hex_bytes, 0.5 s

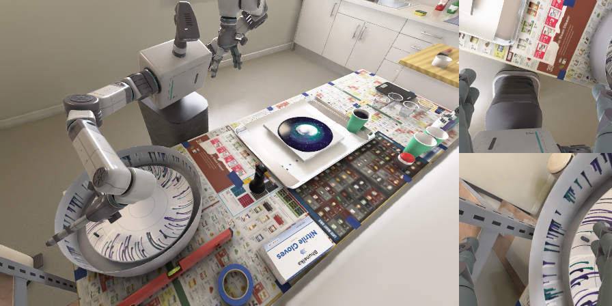R -412 594 229, -79 56 -26, 20 63 75, 126, tips 0 -75 146, 12 72 147, -12 73 147. L -2 405 801, -3 99 -13, -65 -12 -75, 126, tips 0 75 145, 12 -74 147, -12 -74 147. Camera 783, 2 75 66, 100 -3 0

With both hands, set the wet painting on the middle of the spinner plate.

886A8F2C974176C766000800800800800800800800800800A504C38806318CB7A0000800800800800800800800800800
